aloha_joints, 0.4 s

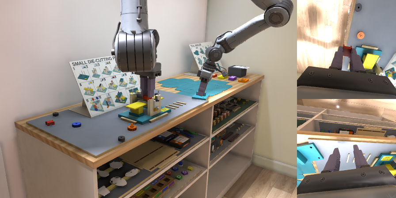R joints -51 24 20 109 -46 -35 27, 142 -389 925, 20 13 -97, -31 95 7, 38. L joints -21 20 -47 124 -26 -95 -14, 145 48 1017, 0 0 -100, 100 0 0, 22. Torso joints 774. Base. Camera -496 834 1307, 60 -74 -30, -78 -63 0
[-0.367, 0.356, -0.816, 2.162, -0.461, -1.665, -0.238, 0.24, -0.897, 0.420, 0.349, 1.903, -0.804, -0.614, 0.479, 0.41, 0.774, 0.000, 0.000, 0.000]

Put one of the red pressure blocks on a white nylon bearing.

[-0.367, 0.355, -0.816, 2.161, -0.461, -1.665, -0.238, 0.00, -0.887, 0.427, 0.347, 1.855, -0.787, -0.579, 0.440, 0.41, 0.774, 0.000, 0.000, 0.000]
